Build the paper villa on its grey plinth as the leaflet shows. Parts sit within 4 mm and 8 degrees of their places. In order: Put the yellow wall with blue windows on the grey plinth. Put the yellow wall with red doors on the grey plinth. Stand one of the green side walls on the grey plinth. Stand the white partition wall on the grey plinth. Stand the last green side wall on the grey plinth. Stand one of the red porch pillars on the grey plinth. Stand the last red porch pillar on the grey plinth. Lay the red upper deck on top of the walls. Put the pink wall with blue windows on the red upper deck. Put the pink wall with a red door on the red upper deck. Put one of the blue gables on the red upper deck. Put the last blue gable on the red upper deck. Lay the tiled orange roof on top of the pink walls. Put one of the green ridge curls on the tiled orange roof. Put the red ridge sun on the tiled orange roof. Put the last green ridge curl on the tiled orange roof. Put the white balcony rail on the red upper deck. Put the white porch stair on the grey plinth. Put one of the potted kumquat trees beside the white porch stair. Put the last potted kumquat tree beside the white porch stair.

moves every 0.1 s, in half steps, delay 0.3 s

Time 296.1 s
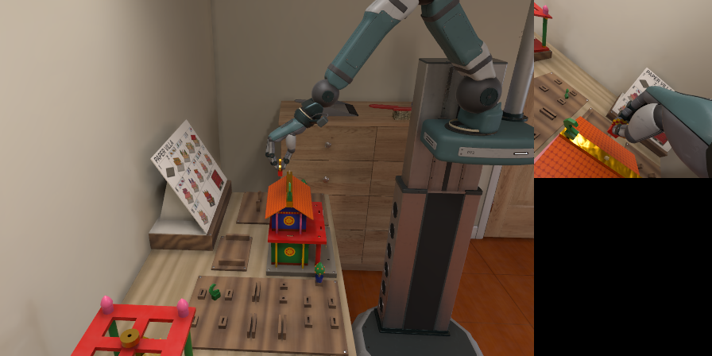C524 R511607515496599490400496507000t515540624i521555625m505555625e600489526

hold
hold
hold
hold
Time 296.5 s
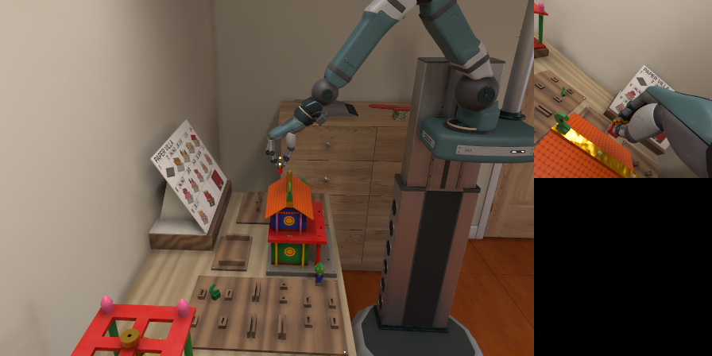C524 R511607516496599490400496507000t515540624i521555625m505555625e600489527

hold
hold
R510498502500500500500
R522500503
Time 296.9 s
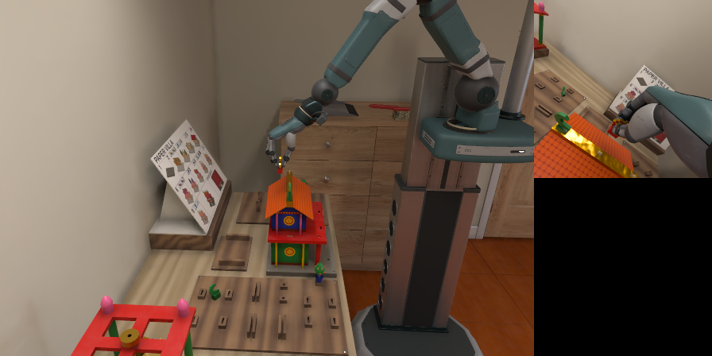C524 R511607516496599490400496507000t515540624i521555625m505555625e601489527

R532514505
R532528505
R522530503
R510524500
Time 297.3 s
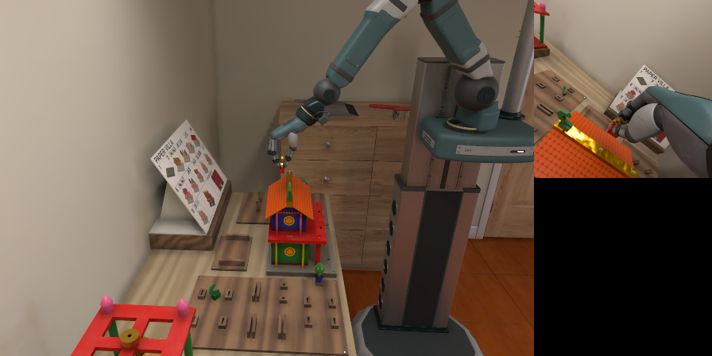C524 R514607517495599490400496507000t515540624i521555625m505555625e602488527

R504514501
hold
hold
hold
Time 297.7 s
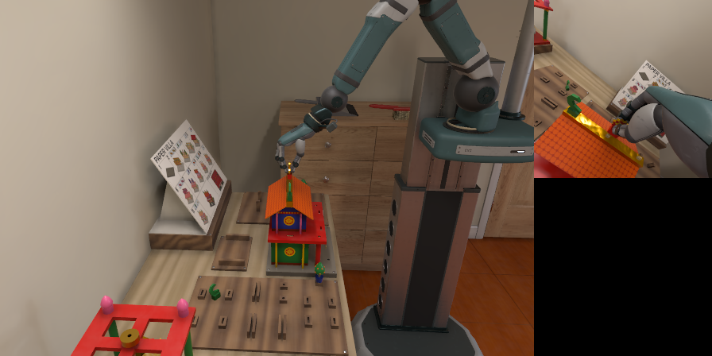C524 R519613517495599491400496507000t515540624i521555625m505555625e600490527

R500508500498502500500
R500514500
R498516500
R498514500
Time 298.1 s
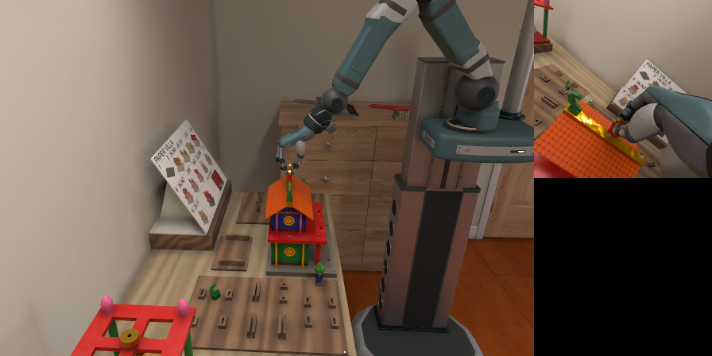C524 R519614518496599490400496508000t515540624i521555625m505555625e600490527

hold
hold
hold
R502504500
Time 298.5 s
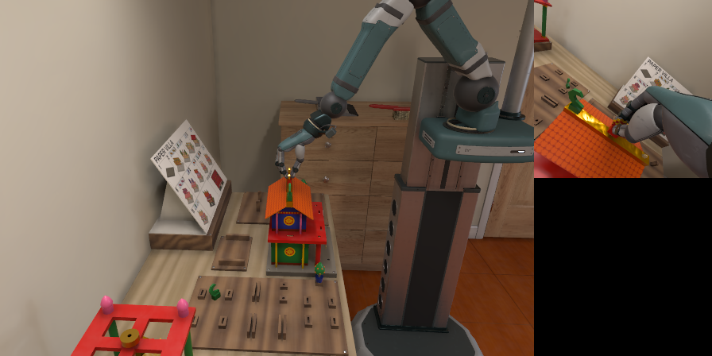C524 R518617518496599490400497508000t515540624i521555625m505555625e598492527

R500508500
R500508500
R500506500
hold
R500502500
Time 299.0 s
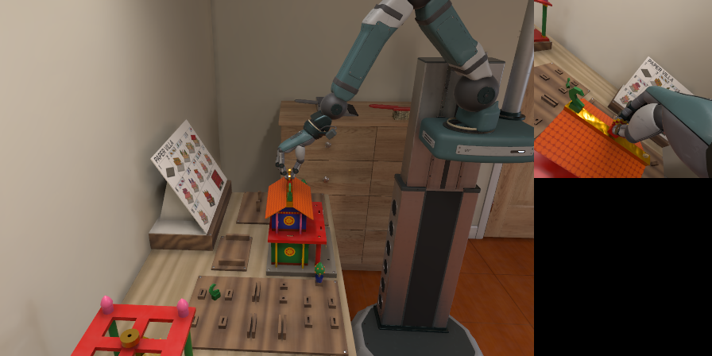C524 R518617518496599490400496508000t515540624i521555625m505555625e597492527

hold
hold
Rt502514495i500490496m500494497
Rt500505498i500497499m500498499
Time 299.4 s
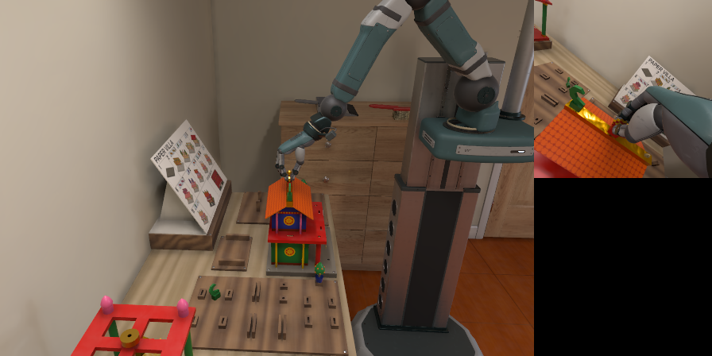C524 R518618518496599490400496508000t515540624i521555625m505555625e596493527

Rt500499500i500501500m500501500
Rt500497500i499503500m500503500
Rt500496500i499505500m500505500
Rt500491500i500509500m500509500
Ri500507500m500507500
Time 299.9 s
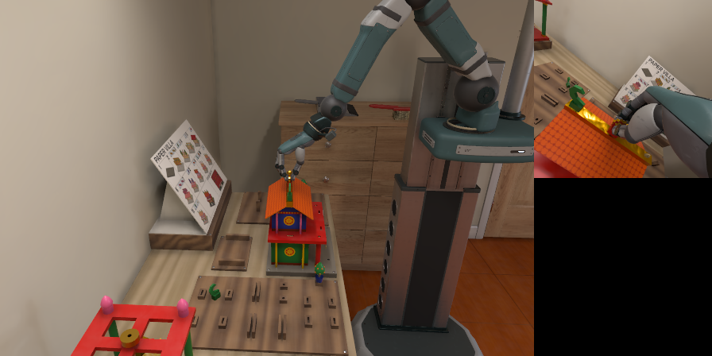C524 R518618518496599490400496508004t515538624i521556625m505556625e596493527

Rt500495500
Ri500501500
hold
hold
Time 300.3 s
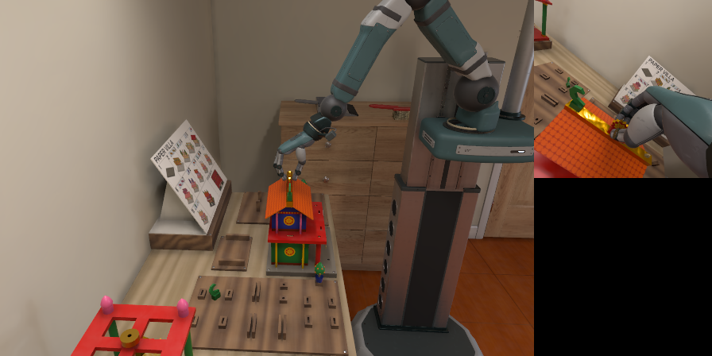C524 R518618518496599490400496508019t515530624i521564625m505564625e596493527

hold
R500486500t500497500i500503500m500503500
R502470500
R504458499
R502450499
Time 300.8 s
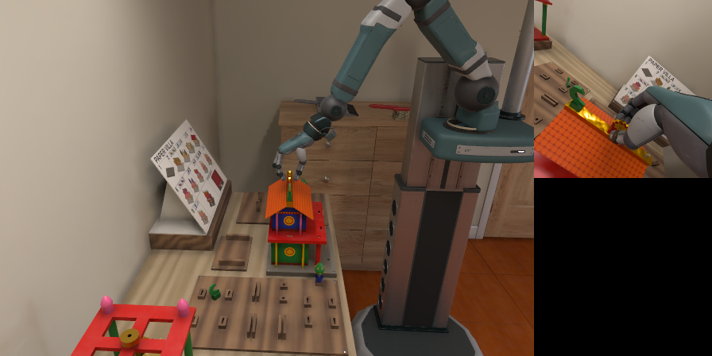C524 R518617518496599490400496508021t515529624i521565625m505565625e597492527

R500452500t500499500
R497462503
R486482515500504500500
R475500529498508500500
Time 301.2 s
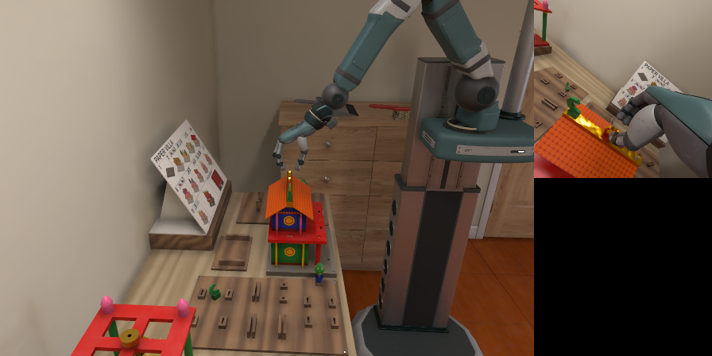C524 R519606518496599490400496508026t515526624i521568625m505568625e604487527

R460514546498512500500
R450520562498516501500
R444526573496520501500
R442530579496520499500
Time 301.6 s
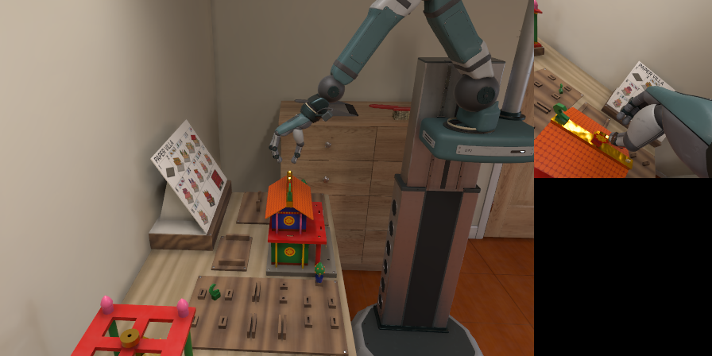C524 R514606523495599489401497513026t515526624i521568625m505568625e602488529

R443534583496520499500
R445534586496520501500
R447534584498520501500
R451538585498518501500
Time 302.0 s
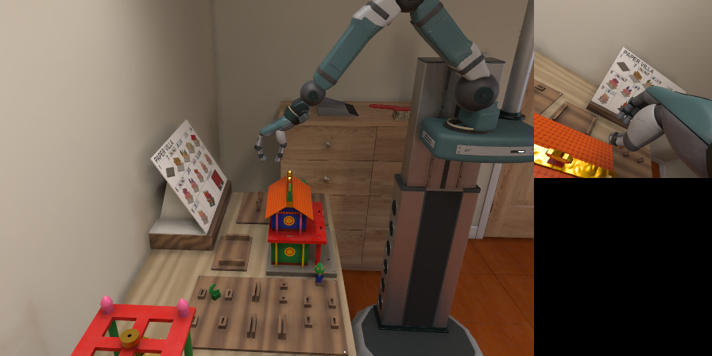C524 R501613539494599487404498528027t515526624i521568625m505568625e592497536

R453540587498518501500
R453542586498518501500
R455544586498518501500
R459548585498516501500
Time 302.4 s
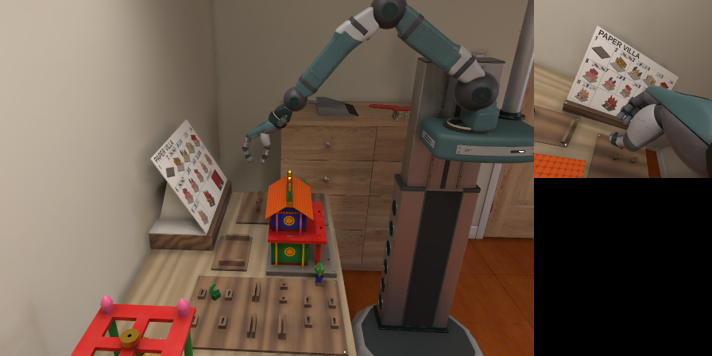C524 R490621557492599485409499541027t515526624i521568625m505568625e583508544

R464552584498516501500
R467556580497516503500
R468562577497514503500
R471566569498512501500
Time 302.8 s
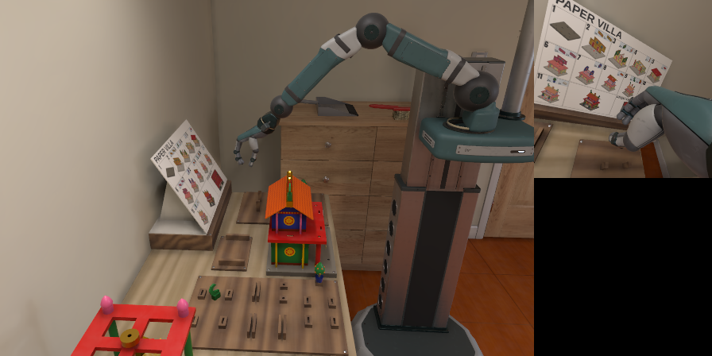C524 R480631575490598483415500552027t515526624i521568625m505568625e576523552

R481566553498508501500
R489560537500506502500
R493546519
R498530508
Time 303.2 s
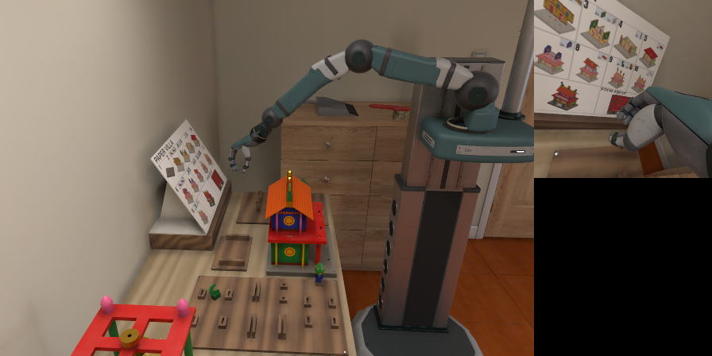C524 R474645589488598482420501560027t515526624i521568625m505568625e572542559

R500516502
R500504502
hold
hold
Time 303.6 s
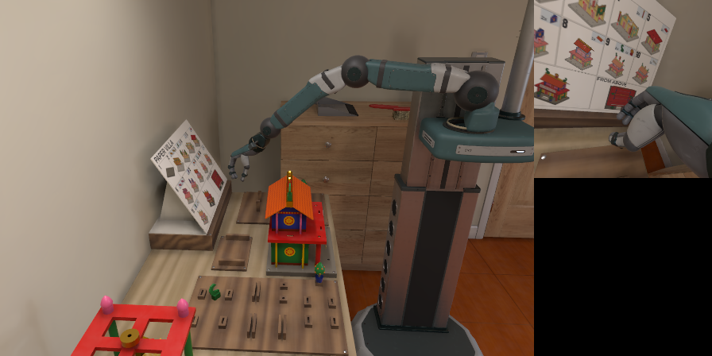C524 R473653592487598482421501561027t515526624i521568625m505568625e572550560

hold
B504500500
B512500500
B521500501
B528500502
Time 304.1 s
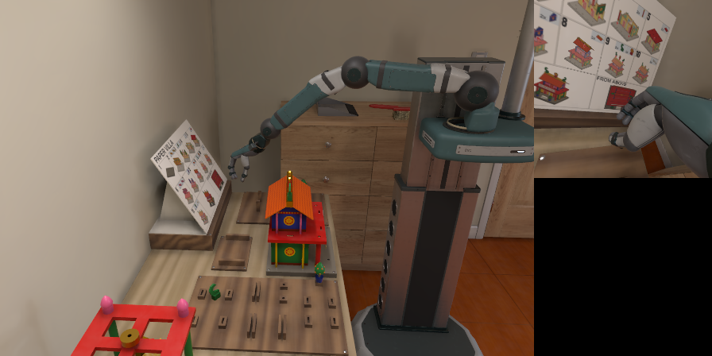C524 R473653592487598482421500561027t515526624i521568625m505568625e572550560

B536500502
B543500502
B549500502
B555500503
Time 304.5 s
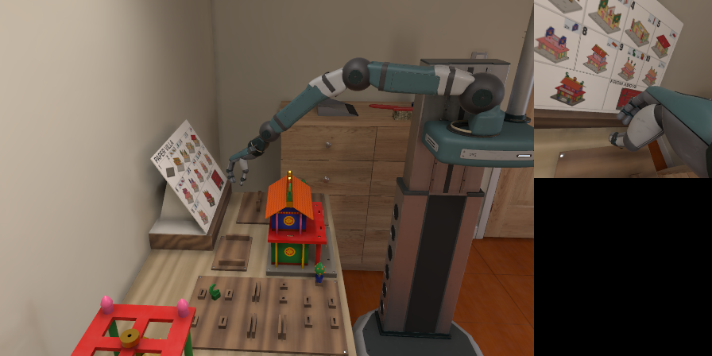C524 R472653579487598482420501561027t515526624i521568625m505568625e571550548

B560500503
B564500503
B567500503
B569500503
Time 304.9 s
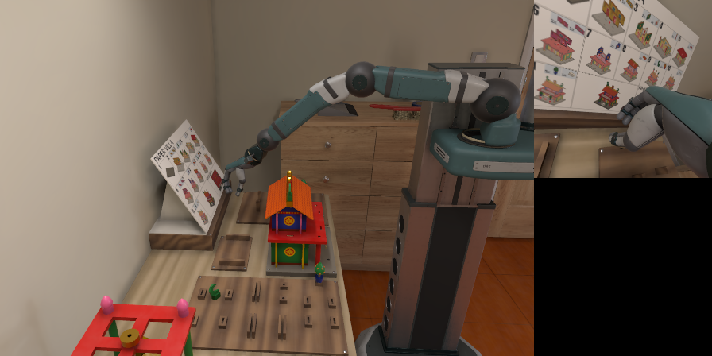C524 R470653555487598482420501560027t515526624i521568625m505568625e569550524

B570500503
B571500503
B569500503
B568500503
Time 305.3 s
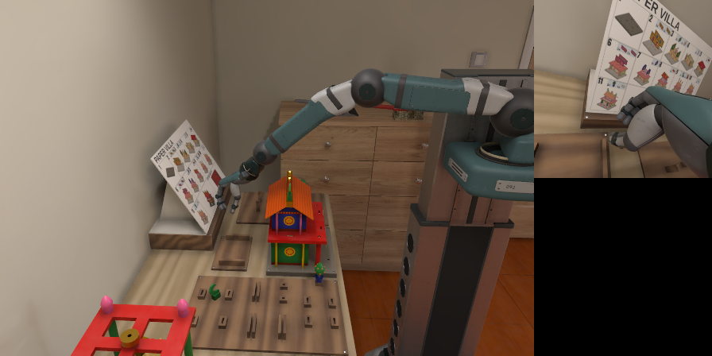C524 R468653519487598482420500559027t515526624i521568625m505568625e567550493

B565500503
B561500503
B555500502
B550500502
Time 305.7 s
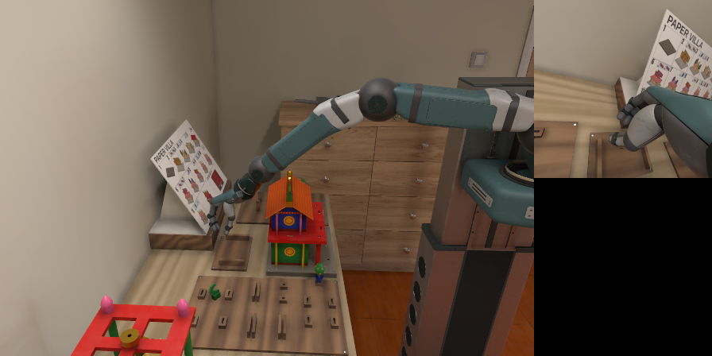C524 R466653492488598482419500559027t515526624i521568625m505568625e565550463

B544500502
B537500502
B529500501
B522500501
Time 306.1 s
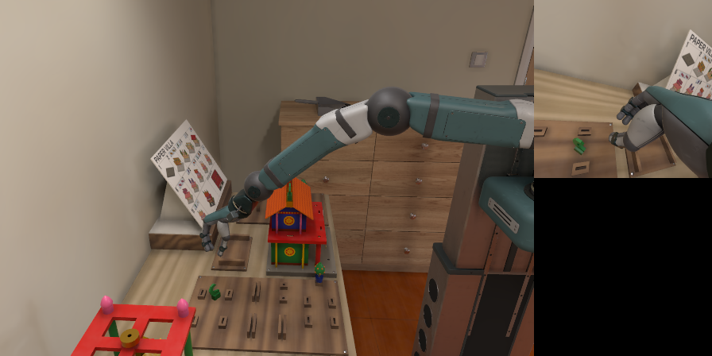C524 R465653466488598482419500558027t515526624i521568625m505568625e564550440

B514500500
hold
hold
hold
